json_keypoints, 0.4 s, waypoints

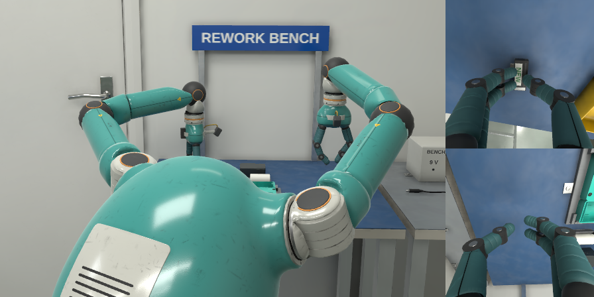R 603 -33 913, 1 1 -100, -55 84 0, 14, tips 0 -16 145, 12 15 147, -12 15 147. L 530 379 826, 1 0 -100, -70 -72 0, 8, tips 0 13 144, 12 -12 146, -12 -12 146. Base. Camera -773 -641 1309, 79 56 -24, 58 -82 0
{"right": {"points": [601.8, -33.5, 1032.8, 612.0, -47.1, 912.8, 593.3, -18.4, 912.9], "thumb": [0.0, -16.5, 145.3], "index": [11.5, 14.8, 146.6], "middle": [-11.5, 14.8, 146.6]}, "left": {"points": [529.5, 379.3, 945.7, 520.4, 368.8, 825.7, 539.9, 388.8, 825.7], "thumb": [0.0, 12.8, 144.5], "index": [11.5, -12.2, 145.9], "middle": [-11.5, -12.3, 145.8]}, "base": [0.0, 0.0, 0.000]}

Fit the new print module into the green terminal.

{"right": {"points": [602.2, -33.5, 1032.5, 612.5, -47.4, 912.5, 593.5, -18.3, 912.6], "thumb": [0.0, -16.7, 145.4], "index": [11.5, 15.0, 146.6], "middle": [-11.5, 15.0, 146.6]}, "left": {"points": [529.7, 379.5, 947.7, 523.1, 371.8, 827.7, 537.1, 386.2, 827.7], "thumb": [0.0, 4.3, 141.4], "index": [11.5, -5.2, 143.9], "middle": [-11.5, -5.8, 143.5]}}
